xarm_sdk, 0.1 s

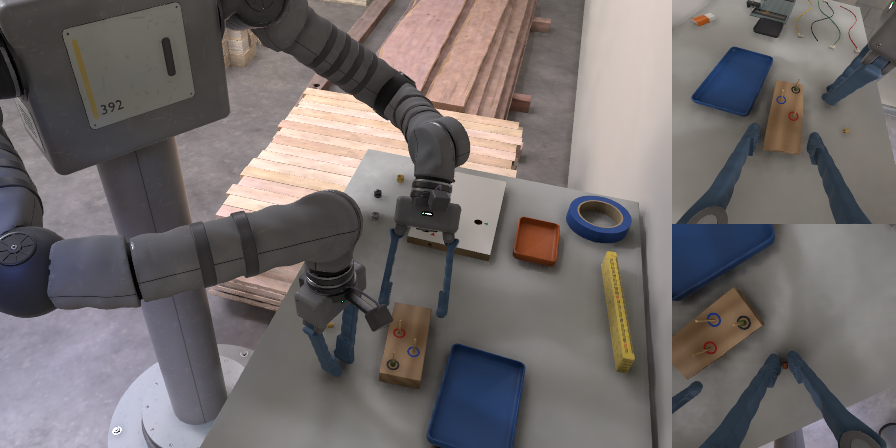R 546 50 20, 9 2 -100, 22 -98 0, 12. L 546 202 40, 42 -53 -73, -79 -62 0, 74. Camera 960 -283 739, -59 47 -65, 62 79 0
right.set_servo_cartesian([546.5, 50.0, 20.4, 179.9, -5.0, 12.4])
right.set_gripper_position(83)
left.set_servo_cartesian([545.8, 201.9, 39.7, 180.0, -42.9, -51.7])
left.set_gripper_position(507)

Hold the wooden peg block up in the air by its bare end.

right.set_servo_cartesian([546.5, 50.0, 12.4, 179.9, -5.0, 12.1])
left.set_servo_cartesian([549.2, 196.6, 24.7, 180.2, -42.9, -51.8])
